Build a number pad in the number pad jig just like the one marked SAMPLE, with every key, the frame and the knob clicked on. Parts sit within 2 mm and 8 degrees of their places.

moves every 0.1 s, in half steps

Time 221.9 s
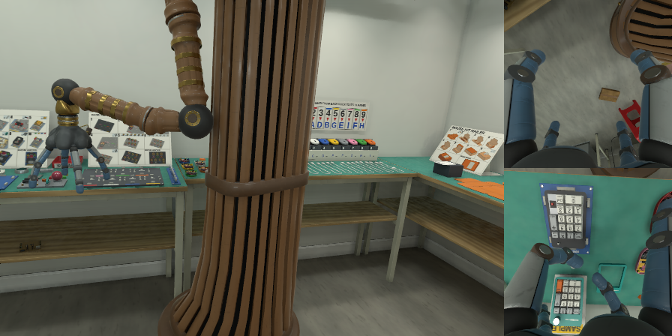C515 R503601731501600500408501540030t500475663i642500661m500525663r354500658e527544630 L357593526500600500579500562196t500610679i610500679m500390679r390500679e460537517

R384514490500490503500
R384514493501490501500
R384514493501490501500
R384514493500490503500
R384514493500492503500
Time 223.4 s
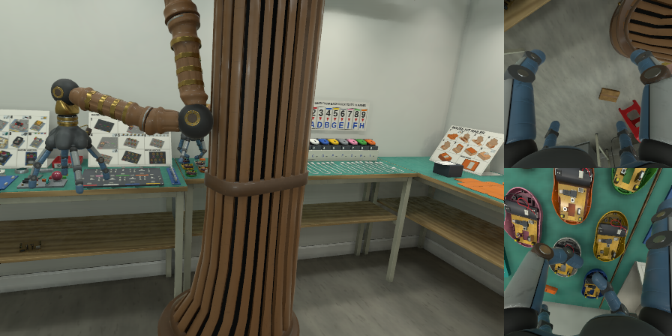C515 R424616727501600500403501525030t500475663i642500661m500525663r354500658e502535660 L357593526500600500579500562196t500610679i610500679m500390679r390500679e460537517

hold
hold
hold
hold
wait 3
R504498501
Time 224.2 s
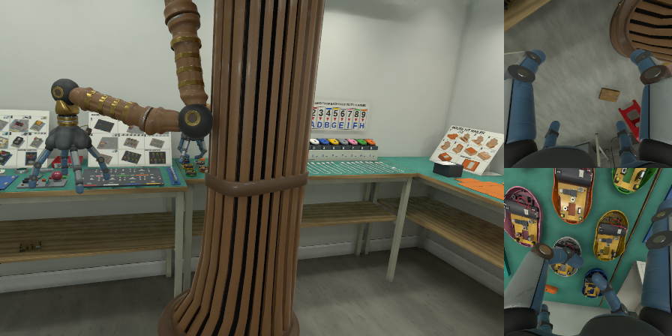C515 R424616727500600500403500525030t500475663i642500661m500525663r354500658e503535659 L357593526500600500579500562196t500610679i610500679m500390679r390500679e460537517

hold
hold
hold
R506498500489500503500
R510498502480500505500
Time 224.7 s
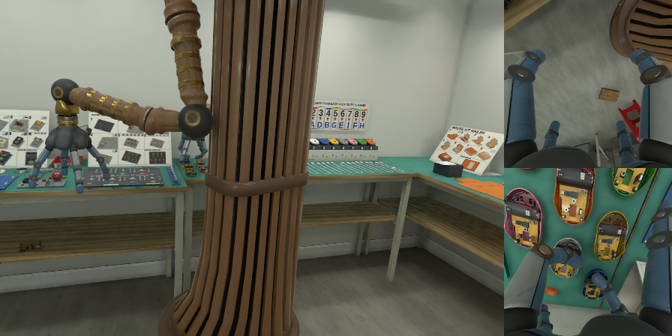C515 R425616727499600495403500526030t500475663i642500661m500525663r354500658e502535660 L357593526500600500579500562196t500610679i610500679m500390679r390500679e460537517

R507498504477500505500
R506498503476500507500
R503496506480500505500
R503498503484500504500
R503500503489500503500
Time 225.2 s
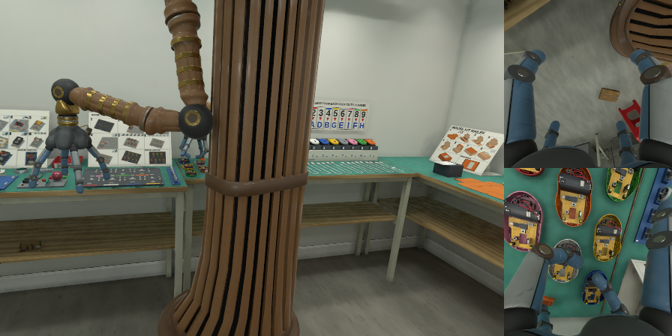C515 R425616728494597477403500525030t500475663i642500661m500525663r354500658e500531668 L357593526500600500579500562196t500610679i610500679m500390679r390500679e460537517

R506502500493500501500
R510500496
R517500492
R524502490
R527500488
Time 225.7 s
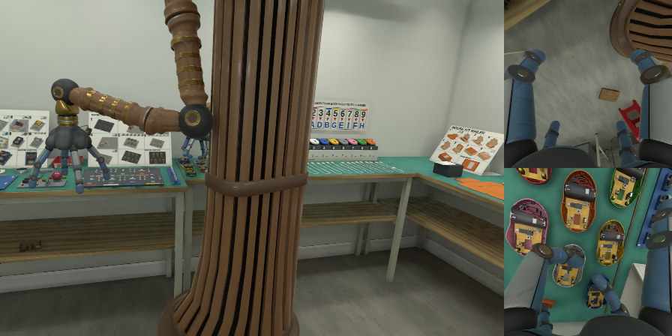C515 R428616727494597475403500525030t500475663i642500661m500525663r353500657e501531667 L357593526500600500579500562196t500610679i610500679m500390679r390500679e460537517

R530500485
R531500486
R530500488
R528500486
R524500488
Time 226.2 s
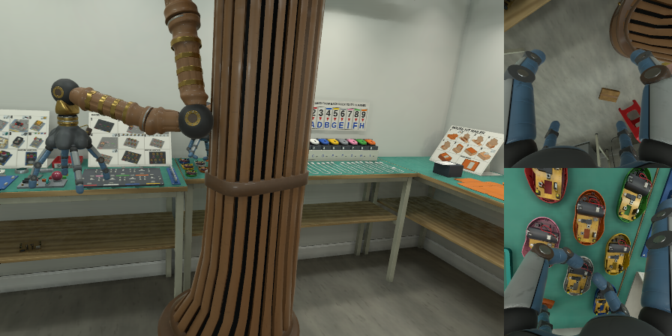C515 R437616723494597475403500525030t500475663i642500661m500525663r353500657e507535661 L357593526500600500579500562196t500610679i610500679m500390679r390500679e460537517

R520500492r502499501
R509498497500502500500
R500496500503502500500
R496496499513500496500r502500502
R494498494526500492500r499500500
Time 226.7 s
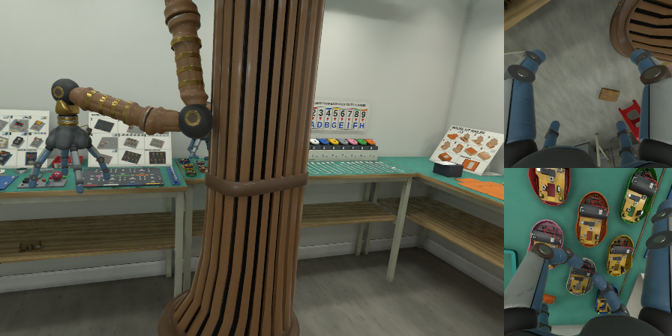C515 R438616722495598480403500526030t500475663i642500661m500525663r355499658e509537657 L357593526500600500579500562196t500610679i610500679m500390679r390500679e460537517

R497500491531500492500
R500500494530500493500
R500500497518500496500
hold
hold
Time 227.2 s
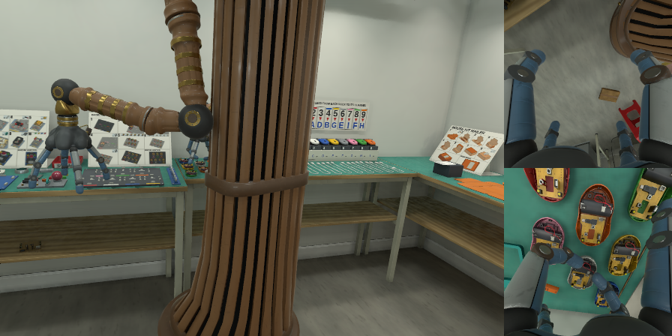C515 R437616722500600500403500526030t500475663i642500661m500525663r354500658e511540649 L357593526500600500579500562196t500610679i610500679m500390679r390500679e460537517

hold
R508492523500510500500
R515486547501526499500
R518486558501550501500
R516494557501570501500
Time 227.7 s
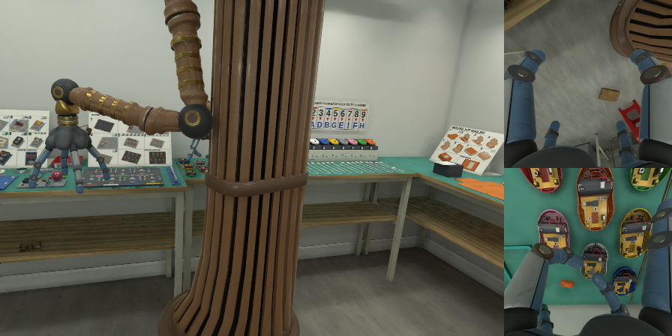C515 R440614732500600500415500553030t500475663i642500661m500525663r354500658e510538654 L357593526500600500579500562196t500610679i610500679m500390679r390500679e460537517

R516496557500582500500
R516498557500590500500
R516500560501592501500
R516502557501588501500
R516508554500578500500
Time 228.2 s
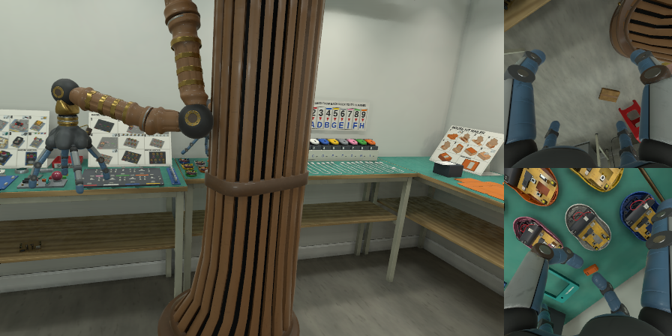C515 R444615747500600500476500597030t500475663i642500661m500525663r354500658e505534663 L357593526500600500579500562196t500610679i610500679m500390679r390500679e460537517

R515514553501562499500
R514522543501536499500e491482537
R511526531501512501500e497484531
R508516517501502501500
hold
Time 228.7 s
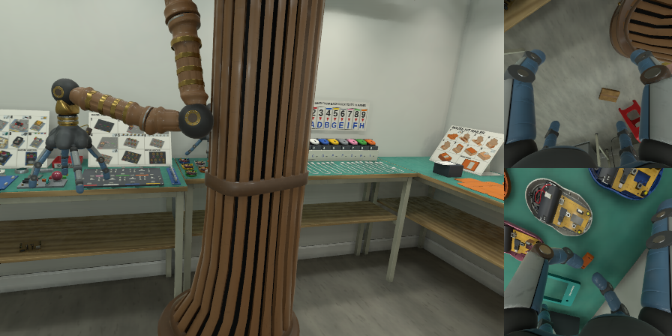C515 R447620758500600499507501600030t500475663i642500661m500525663r354500658e502529672 L357593526500600500579500562196t500610679i610500679m500390679r390500679e460537517

hold
hold
hold
hold
hold
R503508494
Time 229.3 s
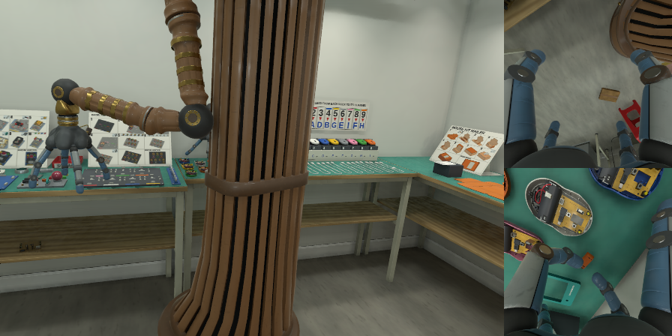C515 R447620757500600500507500600030t500475663i642500661m500525663r354500658e502530671 L357593526500600500579500562196t500610679i610500679m500390679r390500679e460537517

R506516492501502501500
R504514493
R503510497
R501508499
R501508499
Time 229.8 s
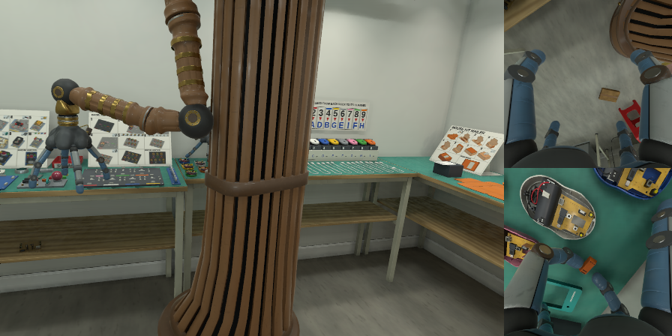C515 R447624756500600501508499600030t500475663i642500661m500525663r354500658e502530670 L357593526500600500579500562196t500610679i610500679m500390679r390500679e460537517

hold
hold
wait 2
Rt500505500i504500496m500494500
hold
Rt500505500
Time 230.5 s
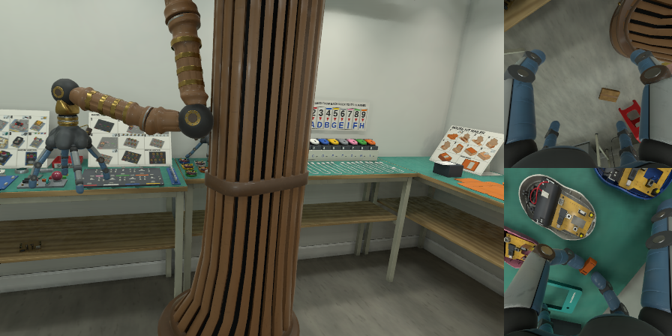C515 R447625756500600501508499600023t500478663i642500661m500521664r354500658e502530670 L357593526500600500579500562196t500610679i610500679m500390679r390500679e460537517

Rt500505499i504500496m500494499
Rt500505500m500494500
Rt500505500
Rt500505500m500495500
Rt500505500m500494500
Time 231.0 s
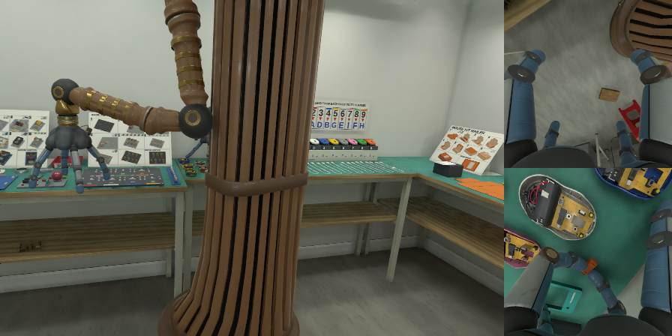C515 R447625756500600501508499600010t500485663i641500662m500515664r354500658e502530670 L357593526500600500579500562196t500610679i610500679m500390679r390500679e460537517

Rt500501499m501497498
Rt500502497i501500499m501495495r503500503
Rt500503496i498500501r506500505
Rt500503497i497500503r508500506
Ri498500502m501496497r507500505
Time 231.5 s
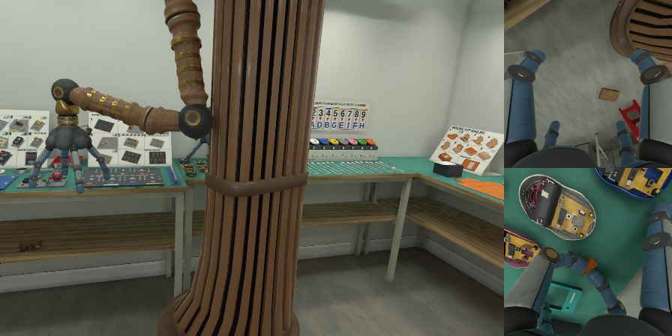C515 R447625756500600501508500600010t500485663i636500666m499514663r360499663e502530671 L357593526500600500579500562196t500610679i610500679m500390679r390500679e460537517

Rr508501506
Ri499500501r508501505
Rr508500505
hold
R501494499r504500502
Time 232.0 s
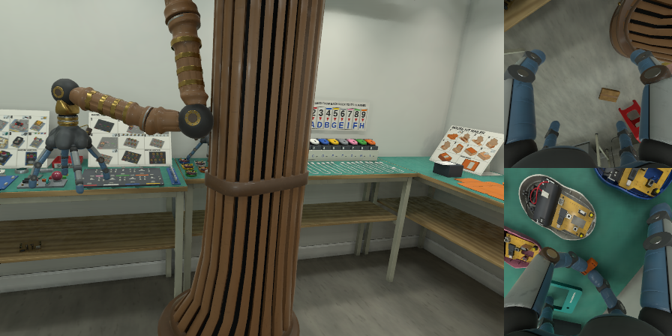C515 R447625756500600501508499600010t500485663i635500667m500514663r370500669e502530670 L357593526500600500579500562196t500610679i610500679m500390679r390500679e460537517

R501484499
R507468496499500499500
R520448492
R540438481500490500500
R561436471500470500500
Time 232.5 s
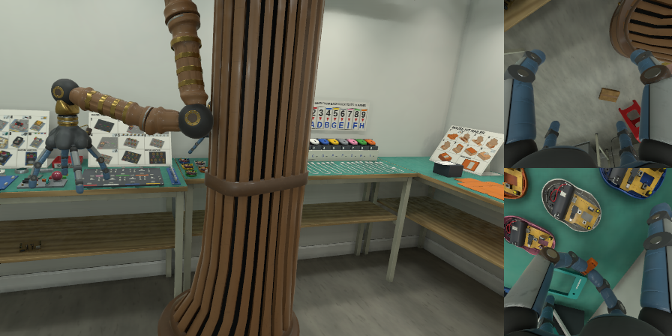C515 R450616755500600500507500600010t500485663i636500666m500514663r373500671e506533665 L357593526500600500579500562196t500610679i610500679m500390679r390500679e460537517

R581448460499452499500
R593470455499438499500
R598490452499430499500
R597498453499426499500
R593500455499424499500
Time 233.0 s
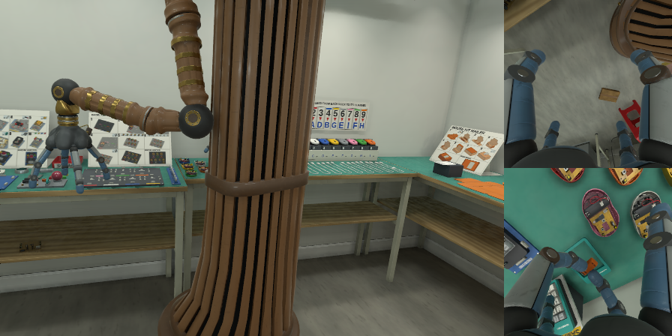C515 R476606742499600501448499585010t500485663i636500666m500514663r373500671e520541647 L357593526500600500579500562196t500610679i610500679m500390679r390500679e460537517

R588500456497424497500
R587500457497424497500
R587500460499426499500
R585502459499428499500
R588500456499428499500
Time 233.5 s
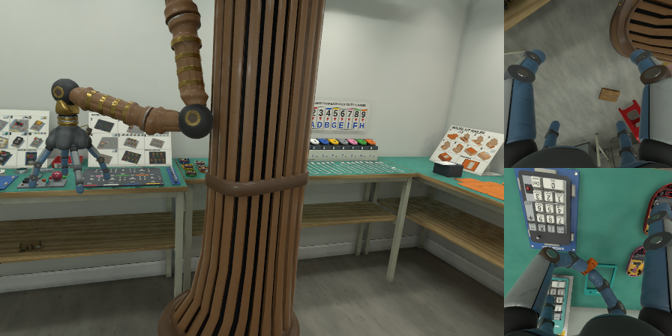C515 R499606730499600500404499529010t500485663i636500666m500514663r373500671e527544630 L357593526500600500579500562196t500610679i610500679m500390679r390500679e460537517

R593500455499430499500
R595502452501434499500
R598504452501442499500
R594512453499458499500e520498449
R584524460499478499500
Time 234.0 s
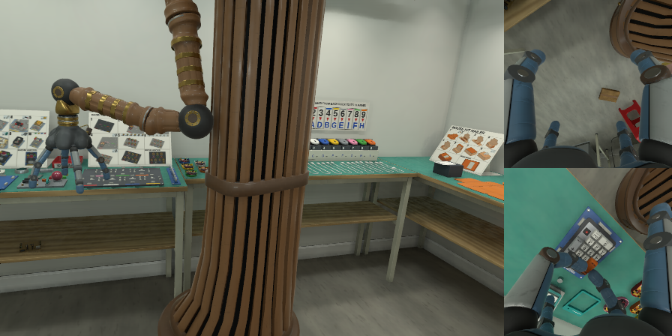C515 R525608717499600500404499472010t500485663i636500666m500514663r373500671e532544614 L357593526500600500579500562196t500610679i610500679m500390679r390500679e460537517

R564532468
R543534478
R523526489500500497500
R509512494
hold
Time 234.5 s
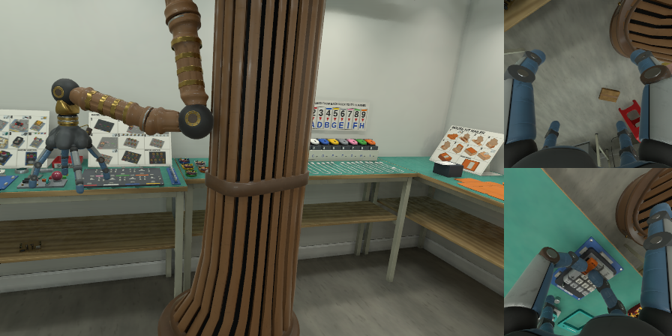C515 R535615712500600499405500468010t500485663i636500666m500514663r373500671e533543608 L357593526500600500579500562196t500610679i610500679m500390679r390500679e460537517

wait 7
R500500500
hold
hold
hold
R499506499501500501500
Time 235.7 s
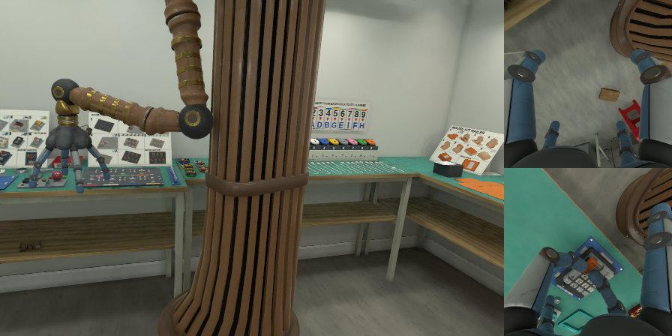C515 R535615712501600500405501469010t500485663i636500666m500514663r373500671e533543608 L357593526500600500579500562196t500610679i610500679m500390679r390500679e460537517

R499514499
R500514500501502501500
R500510500
R501508499
R501506499
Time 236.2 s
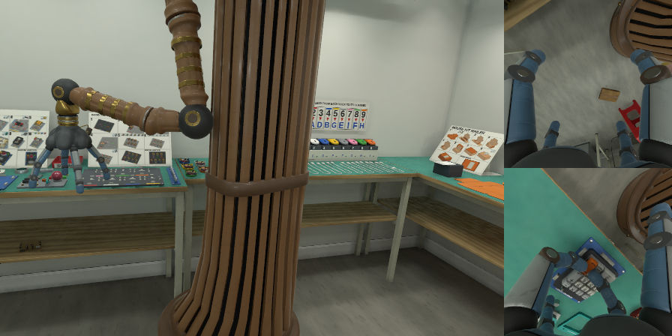C515 R535618712500600500405500469010t500485663i636500666m500514663r373500671e533543608 L357593526500600500579500562196t500610679i610500679m500390679r390500679e460537517

hold
hold
Rt500502499m500498499
R501500499497500500500t500501500m500499500
R501498499t500499500m500501500
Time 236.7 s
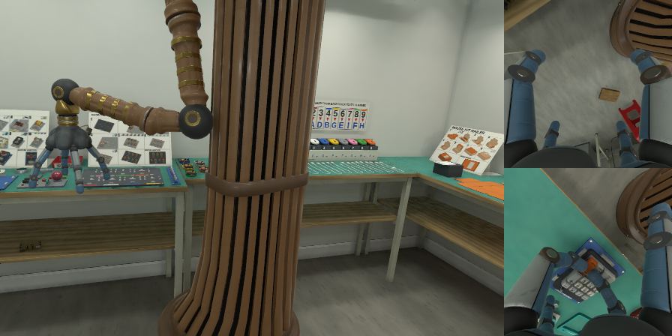C515 R535618712500600499405499469010t500485663i636500666m500514663r373500671e533543608 L357593526500600500579500562196t500610679i610500679m500390679r390500679e460537517

R503496500t500498500m500502500
R508490503503500497500t500495500i502500498m500505500r496500497
R517486506504500493500t500491500i506500495m500510500r489500493
R527490507503500489500i508500493r485500490
R532494510504500487500i508500493r487500491
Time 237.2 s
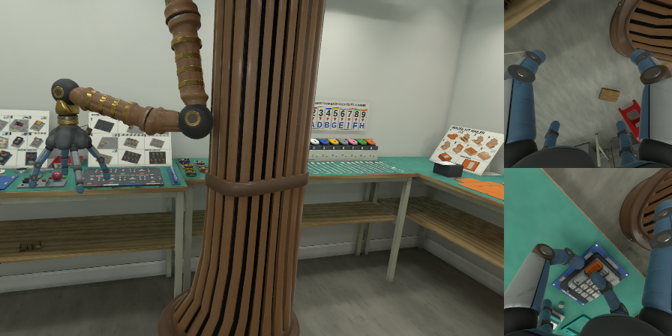C515 R539616713506600502405506469027t500476663i641500662m500523663r362500663e533543608 L357593526500600500579500562196t500610679i610500679m500390679r390500679e460537517

R521500507503500492500r492500494
R508506500i503500497r495500496
R501508499
R501510499i501500499r498500498
R501510499
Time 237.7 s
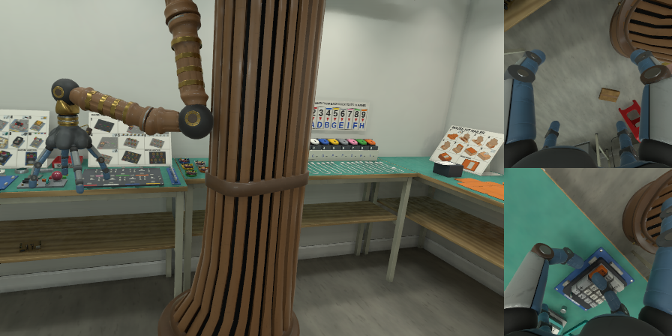C515 R541618714508600502405509469029t500475663i645500658m500524662r355500658e534543609 L357593526500600500579500562196t500610679i610500679m500390679r390500679e460537517

R501510499r499500499
R501512499i501500500
R501512499m501503503
hold
Rm501505505
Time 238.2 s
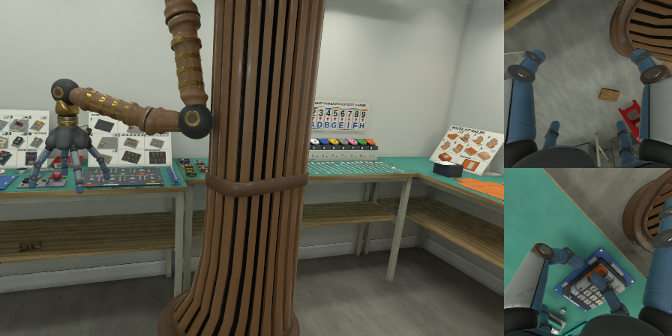C515 R541619714508600502405508469026t500475663i646500657m500521659r354500657e534543609 L357593526500600500579500562196t500610679i610500679m500390679r390500679e460537517

Rm500506506
Rm500507507
hold
R504506499t500497500m500511507
R503494497t500491500m500519507
R501478499t500489504m500528513
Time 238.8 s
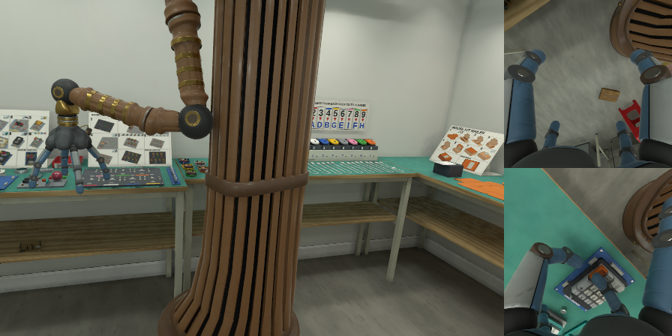C515 R541618714508600502405508470035t500472663i646500657m500527663r354500657e534544609 L357593526500600500579500562196t500610679i610500679m500390679r390500679e460537517

R490458504t500485513m500535519
R476440512t500484514m500522513
R453432523500498500500t500484510m500509506
R433434534499498501500m500498500
R417454547497498503500m500496499
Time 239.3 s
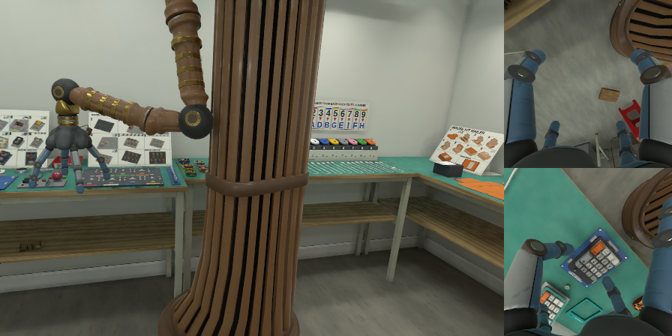C515 R531602719508600503405509469088t500450679i646500657m500557680r354500657e533544614 L357593526500600500579500562196t500610679i610500679m500390679r390500679e460537517

R409478553499498504500t500497500
R405494554497498506500
R403498552497498506500
R403498552500498506500
R403500552500498506500
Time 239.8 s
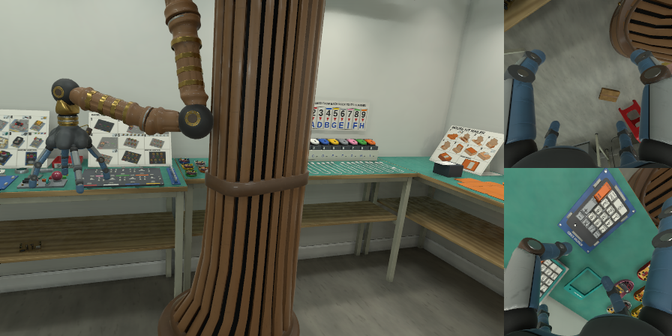C515 R505600735504600501406505467088t500447678i646500657m500554679r354500657e526544634 L357593527500600500579500562196t500610679i610500679m500390679r390500679e460537517

R406506550500498506500
R407514548500498506500
R422530543
R437544536
R460546522
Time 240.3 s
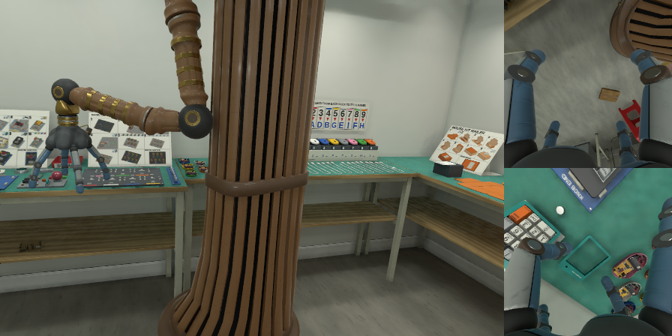C515 R481607748502600499406502466088t500447678i646500657m500554679r354500657e518540651 L357593526500600500579500562196t500610679i610500679m500390679r390500679e460537517

R477538511
R493522504
hold
hold
hold
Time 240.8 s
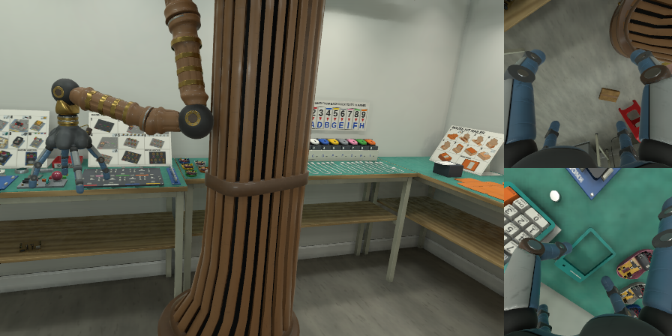C515 R478612749501600500406501466088t500447678i646500657m500554679r354500657e517540653 L357593526500600500579500562196t500610679i610500679m500390679r390500679e460537517

hold
hold
hold
R501512499500500503500
R504526499499500504500
R504528499
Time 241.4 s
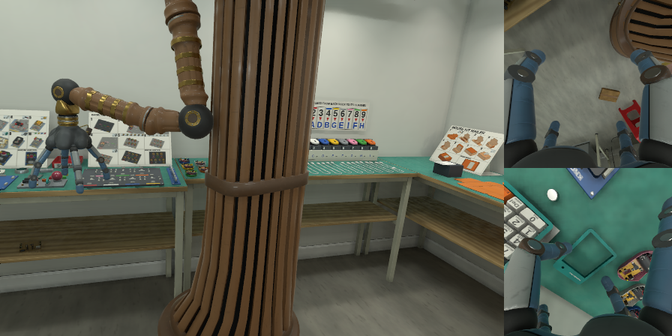C515 R478614749500600500406500466088t500447678i646500657m500554679r354500657e517540653 L357593526500600500579500562196t500610679i610500679m500390679r390500679e460537517

R501524499
R499518499
R501512499
R501508499
R501506499
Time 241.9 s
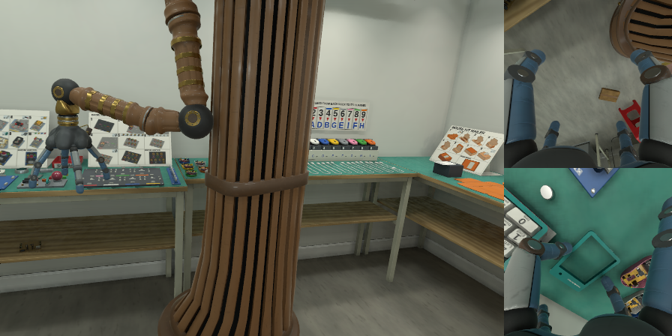C515 R478620749500600500406500466088t500447678i646500657m500554679r354500657e517540653 L357593526500600500579500562196t500610679i610500679m500390679r390500679e460537517

hold
R501500499
hold
hold
R500498500500502500500t500502501m500497500
Rt500507500m500491499
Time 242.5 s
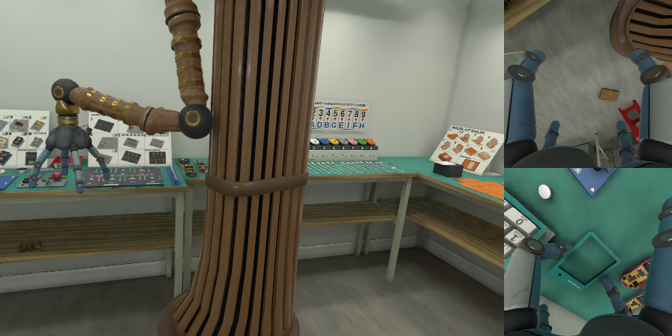C515 R478621749500600500406500467087t500447679i646500657m500554679r354500657e517540653 L357593526500600500579500562196t500610679i610500679m500390679r390500679e460537517

Rt500501500m500498500
R503498500501500499500t500504499i498500502m500493499r503500503
Rt500506498i494500505m500490497r506500505
R501500499t500508498i492500506m500489497r508500506
Rt500508498i492500506m500489497r508500506
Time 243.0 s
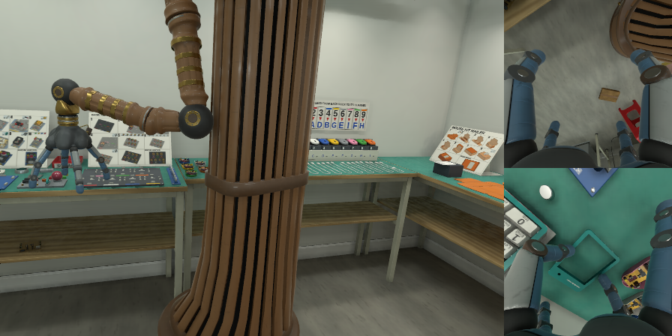C515 R478620750500600500406500467072t500453678i639500663m500545678r361500663e517540653 L357593526500600500579500562196t500610679i610500679m500390679r390500679e460537517

Rt500510497i492500506m500489496r508500506
Ri492500506r508500505
Ri492500505r508500505
R501498499t500509497i492500505m501488496r508500505
R501492499i492500505r508500505
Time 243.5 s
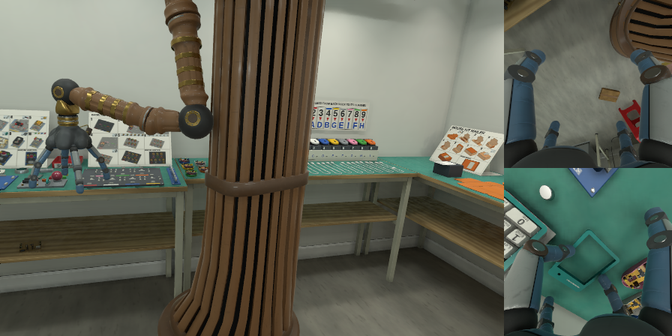C515 R478620749500600500406500467072t500454678i628500671m499545678r372500670e517540653 L357593526500600500579500562196t500610679i610500679m500390679r390500679e460537517

R500484500i492500505r507500504
R500472500i491500505r508500504
R503462497i494500503r507500504
R517452489
R533446479i497500501r505500503
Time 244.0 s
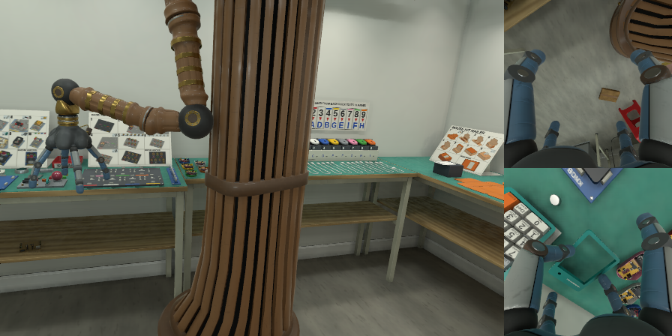C515 R481610748500600501406500467072t500454678i619500676m499545678r382500676e518540651 L357593526500600500579500562196t500610679i610500679m500390679r390500679e460537517

R550450465
R564458454i497500501r502500501
R576474446497502500500
R580488444
R580498444
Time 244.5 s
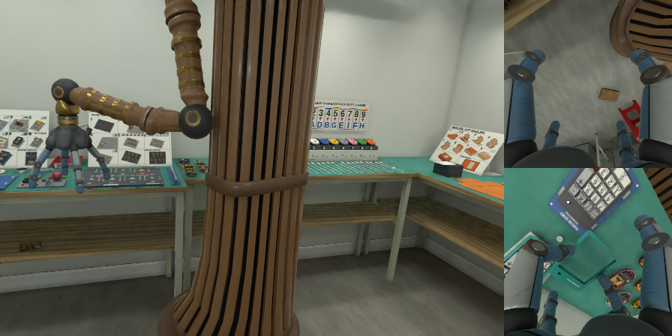C515 R499602735500600501405500468072t500454678i616500677m499545678r384500677e525544636 L357593526500600500579500562196t500610679i610500679m500390679r390500679e460537517

R580500444
R580502444
R580506444500502500500
R574516447
R569526453
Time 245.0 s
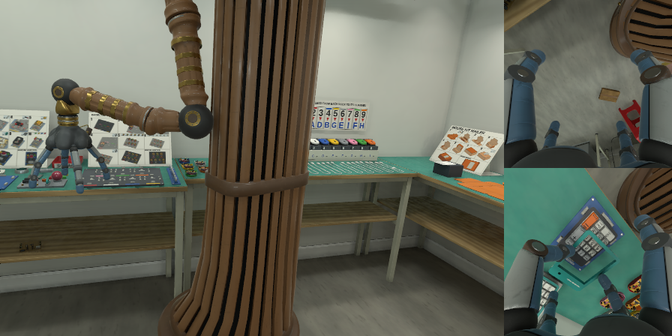C515 R520605720499600500405499468072t500454678i616500677m499545678r384500677e532544618 L357593526500600500579500562196t500610679i610500679m500390679r390500679e460537517

R550530465
R531528478499500499500
R516516490
R506506494
hold
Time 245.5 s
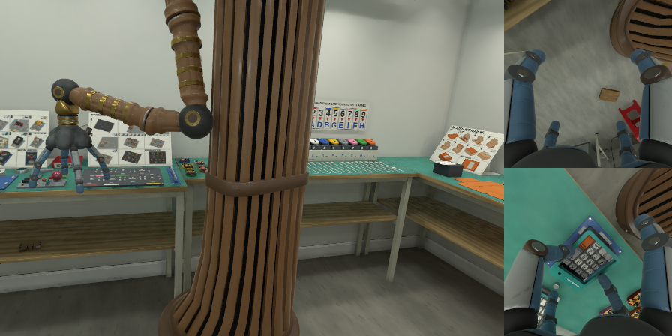C515 R526610716500600500405500468072t500454678i616500677m499545678r384500677e533544612 L357593526500600500579500562196t500610679i610500679m500390679r390500679e460537517

Rm503488496
hold
hold
hold
R499504499500504500500m500488496
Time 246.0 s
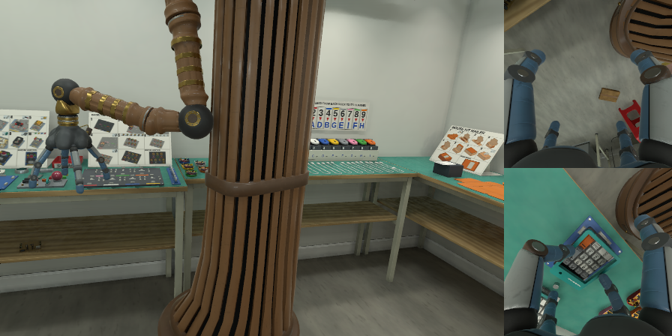C515 R526610716500600500405500468072t500454678i616500677m501545678r384500677e533544612 L357593526500600500579500562196t500610679i610500679m500390679r390500679e460537517

R499508499
R500510497501502501500
R501510499501502501500
R501510499
R501510499
